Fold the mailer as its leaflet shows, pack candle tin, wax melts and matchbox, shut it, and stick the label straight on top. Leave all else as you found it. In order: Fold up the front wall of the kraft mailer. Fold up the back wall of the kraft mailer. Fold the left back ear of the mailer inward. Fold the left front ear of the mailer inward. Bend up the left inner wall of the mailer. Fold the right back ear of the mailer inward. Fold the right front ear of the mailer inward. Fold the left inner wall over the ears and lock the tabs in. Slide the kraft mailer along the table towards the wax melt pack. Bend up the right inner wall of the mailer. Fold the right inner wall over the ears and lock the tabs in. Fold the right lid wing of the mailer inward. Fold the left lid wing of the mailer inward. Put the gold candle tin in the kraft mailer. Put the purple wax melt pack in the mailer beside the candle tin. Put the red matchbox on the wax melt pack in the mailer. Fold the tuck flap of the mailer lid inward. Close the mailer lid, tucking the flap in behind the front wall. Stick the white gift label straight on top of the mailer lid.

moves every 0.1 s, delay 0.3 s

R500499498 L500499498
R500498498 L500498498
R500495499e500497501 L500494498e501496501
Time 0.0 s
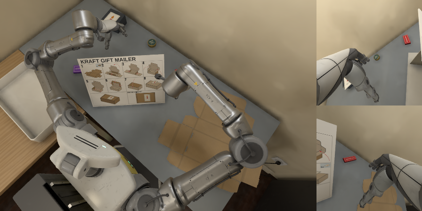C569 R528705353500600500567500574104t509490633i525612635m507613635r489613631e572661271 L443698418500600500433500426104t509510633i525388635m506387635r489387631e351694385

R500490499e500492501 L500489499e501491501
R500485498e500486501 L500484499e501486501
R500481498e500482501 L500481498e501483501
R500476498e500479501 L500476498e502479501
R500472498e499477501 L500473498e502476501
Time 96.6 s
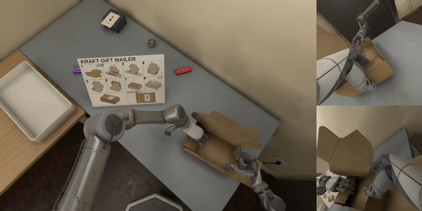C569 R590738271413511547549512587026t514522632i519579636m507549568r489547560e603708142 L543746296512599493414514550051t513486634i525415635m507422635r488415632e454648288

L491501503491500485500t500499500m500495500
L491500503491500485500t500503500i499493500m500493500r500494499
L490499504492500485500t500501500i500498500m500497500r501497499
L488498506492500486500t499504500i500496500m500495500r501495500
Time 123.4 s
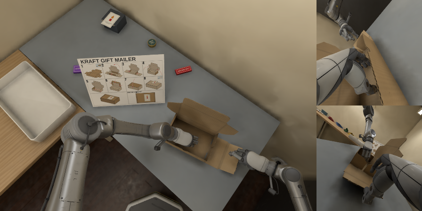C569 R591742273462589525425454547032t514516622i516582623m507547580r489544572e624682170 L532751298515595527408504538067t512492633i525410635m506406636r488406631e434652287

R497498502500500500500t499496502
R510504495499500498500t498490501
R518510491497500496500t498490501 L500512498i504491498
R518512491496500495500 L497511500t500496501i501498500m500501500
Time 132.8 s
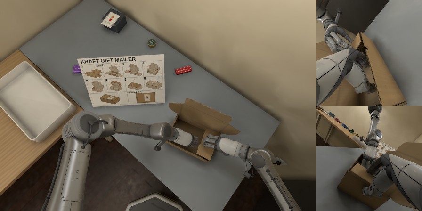C569 R563737285465592517418461541051t513517634i525584635m507585635r489585631e619678187 L532752299513595528407502538071t512487634i524393634m506407635r488406631e435651288

R502512499501500503500t500506500i500496500r500498500 Lt499502500
R502510500501500503500t500505500i500496500m500498500r500497500
R502509500t500505499i500495499m500497500r500497500
R501507500499500497500t499505499r500497500
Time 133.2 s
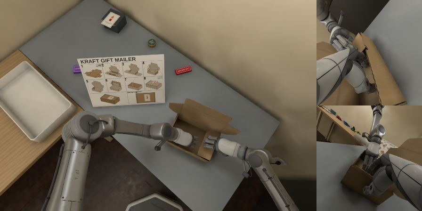C569 R564742285467593516417464542043t514523634i525581635m506582635r489579632e617679188 L532752299513595528407502538071t512487634i524393634m506407635r488406631e435651288

R500504500496500492500t499505499i500496499m500497500
R500503501494500489500t499505500i499496500r500498499
R500503501494500488500t499505500m500498500r500498499
R501502501t499506499i499495500m500498500
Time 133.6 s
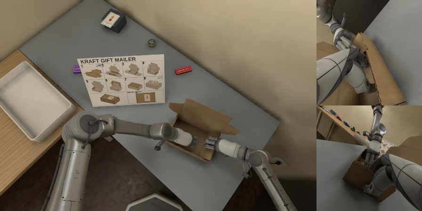C569 R564745285468593516416464542036t515526633i525577635m506579635r489576631e616681187 L532752299513595528407502538071t512487634i524393634m506407635r488406631e435651288

R502501500500500499500t499507498i500494499m500496499
R502501499499500498500t498508498i500492498m500496499e501496503
R501501500497501494500t498508498i500492498m500496499e502489509
R500501501496500492500t497507499i499492498
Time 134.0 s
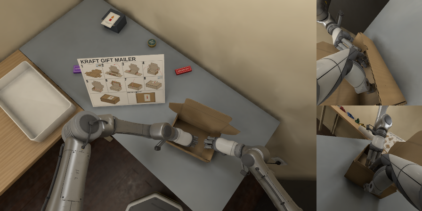C569 R565746285480597510413478544029t515531633i524575635m506577635r489574631e617676191 L532752299513595528407502538071t512487634i524392634m506407635r488406631e435651288

R500500501496500492500t497507498i499491498m500497500 Li501507501
Rt497509498i499490498m500497500r500499500
Rt497510497m500496499 Lt499503500
Rt497511497i499489497m500496499 Li501507502
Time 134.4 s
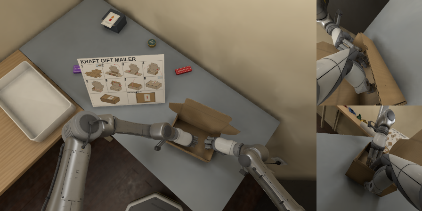C569 R566747284487599506412486544021t516535632i525572634m506573634r489574631e618673193 L532752299513595528407502538071t512487634i524392634m506407635r488406631e435651288

Rt497512496i499488497m500495499r500499500
Rt497513496i498487497m500495499
Rt496514495i498487496m500494498r500499500
Rt496516495i498486496r500499500
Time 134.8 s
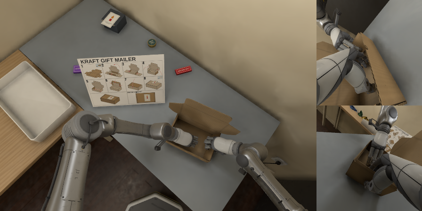C569 R566747284490599505411489545018t516536633i525571635m506571634r489573631e618671194 L532752299513595528407501538071t512487633i524392634m506407635r488406631e435651288

Rt496517494m500494498r500498500
Rt496518494i498485495
Rt496519493i498484495m500493498r500498500
Rt496520493r500498500
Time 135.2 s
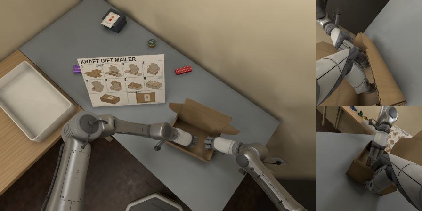C569 R566747284490599505411489545016t516537633i525569635m506570634r489572630e618671194 L532752299513595528408502538071t513487633i524392634m506407635r488406631e435651288

R499500501499500497500t496521492i498483494m500492497r500498500 Li501507501
R498500501496500492500t496522491i498482494m500492497r500498500
R497500502494500488500t496523491m500491497r500497500
R497500502493500487500t496524491 Lt499502501i501507502
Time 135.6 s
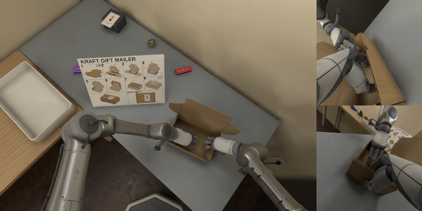C569 R566747284490599505411489545015t517538633i525568635m507569634r489570631e618671194 L532752299513595528408502538071t512487633i524392634m506407635r488406631e435651288

R498500501494500488500t496524490r500497499
R499500501496500492500t496526489i498484494r500497499 Lt499503500
R499500500498500495500t495525489m499493497 Lt499501500i501508501
Rt495525489i497484494 Lt499499500i501510501m500501500
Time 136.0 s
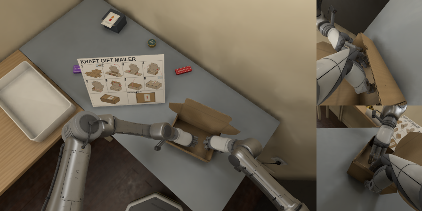C569 R566747284506600497411507545011t517538633i525565635m507566634r489567631e617667200 L532752299513595528407502538071t512487634i524393634m506407635r488406631e435651288

Rt495525489 Lt499499500
Rt494525489 Lt499499500i501509502
Rt494525489 Lt499501500i501508502
Rt494525489m500493497
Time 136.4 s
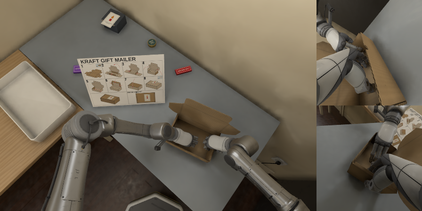C569 R566747284512599494412514545010t517539633i526565634m506565634r489565630e615665202 L532752299513595528407502538071t512487634i524392634m506407635r488406631e435651288

Rt493525489 Lt499502500m500499500
R500500500t493525489 Lt499503500i501507501
Rt493525489
Rt492525489
Rt492525489 Lt499503501
Rt492525489 Li501507502
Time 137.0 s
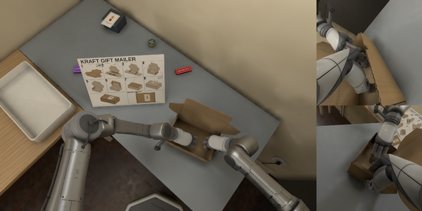C569 R566747284512599494412514545010t517539633i524565634m506565634r489565630e615665202 L532752299513595528408502538071t512487633i524392634m506407635r488406631e435651288

Rt491525489 L496507500t499504501
Rt491525489 L496487499i501508502m500499500
R500501499t491525489r500498500 L495463498t499506500i501510501m500498500r500499500
Rt491524490 L497442497t499504499i501508500m500498500r500498500
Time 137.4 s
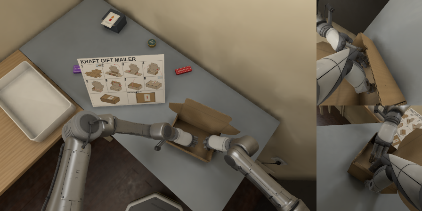C569 R566747284512599494412514545010t517539633i524565634m506565634r489565630e615665202 L532752299513595528407501538071t512487634i524392634m506407635r488406631e435651288

R499502497500500500500t491525490 L498439493500498500500t500501500i501500500m500500501r500501500
Rt491525490r500498499 L503450487497490498500i500501500m500501500r500501500
Rt491525490m500494498 L508465481495482495500m501500500
Rt491525489 L511483477493475493500t500495500i499505500m500501500e504494500
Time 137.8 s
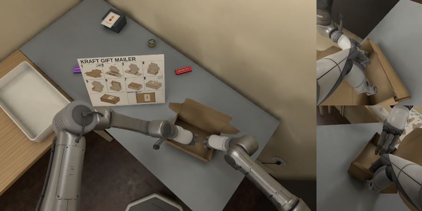C569 R566747285512599494412514545009t517539633i524564634m506564633r489564630e616665202 L530740299512595529407500537072t512492634i525402635m506405635r488405631e434637290

Rt491525489 L513495476493473492500t500500499i500502500e508509501
Rt491525489m500493497 L514500475493472491500t500500499e510521501
R500502498t491525489e497500503 L513501475493472491500t500502500i500501500e510526501
Rt491525489 L512502475493472491500
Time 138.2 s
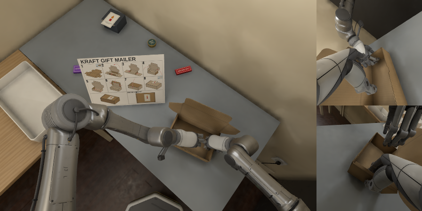C569 R566748285512599494412514545008t517539633i524564634m507564634r489564630e615665202 L533724291512596525401510510068t512490634i525405635m507406635r488406631e434624291

Rt491525490 L513501475493471491500
Rt491525490 L513504474493471492500e522537496
Rt491525490 L515504475494473492500e526537494
Rt491525489 L517508477495479493500e527536492
